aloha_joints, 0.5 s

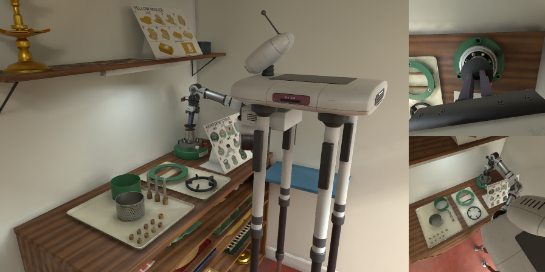R joints 65 98 -77 76 -85 93 -2, 813 -252 1078, 19 5 -98, 26 -97 0, 15. Torso joints 665. Base. Camera -401 1225 1613, 57 -76 -31, -80 -59 -2
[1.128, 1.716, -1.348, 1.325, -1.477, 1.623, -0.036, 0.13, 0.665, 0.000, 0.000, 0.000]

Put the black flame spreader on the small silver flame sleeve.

[1.143, 1.701, -1.354, 1.354, -1.493, 1.594, -0.027, 0.00, 0.665, 0.000, 0.000, 0.000]
